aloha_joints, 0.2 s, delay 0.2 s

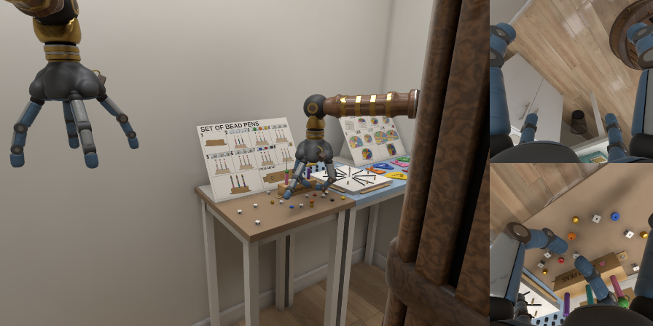R joints 72 16 -108 92 15 -87 16, 491 -97 857, 0 0 -100, 94 35 0, 22, tips 0 -21 162, 145 0 159, 0 21 163, -146 0 158. L joints 107 61 -106 114 57 -89 117, 419 572 1091, 0 0 -100, 26 -97 0, 195, tips 0 110 179, 110 0 179, 0 -110 179, -110 0 179. Torso joints 659. Base. Camera -261 470 1225, 89 -37 -28, -39 -92 -2
[1.864, 1.063, -1.857, 1.992, 0.992, -1.545, 2.046, 1.00, 0.000, 0.110, 0.179, 0.110, 0.000, 0.179, 0.000, -0.110, 0.179, -0.110, 0.000, 0.179, 1.255, 0.271, -1.887, 1.603, 0.254, -1.518, 0.276, 0.11, 0.000, -0.021, 0.162, 0.145, 0.000, 0.159, 0.000, 0.021, 0.163, -0.146, 0.000, 0.158, 0.659, 0.000, 0.000, 0.000]

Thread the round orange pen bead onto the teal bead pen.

[1.864, 1.063, -1.856, 1.991, 0.993, -1.545, 2.045, 1.00, 0.000, 0.110, 0.179, 0.110, 0.000, 0.179, 0.000, -0.110, 0.179, -0.110, 0.000, 0.179, 1.226, 0.255, -1.863, 1.525, 0.242, -1.452, 0.264, 0.11, 0.000, -0.021, 0.162, 0.146, 0.000, 0.158, 0.000, 0.020, 0.163, -0.146, 0.000, 0.158, 0.659, 0.000, 0.000, 0.000]
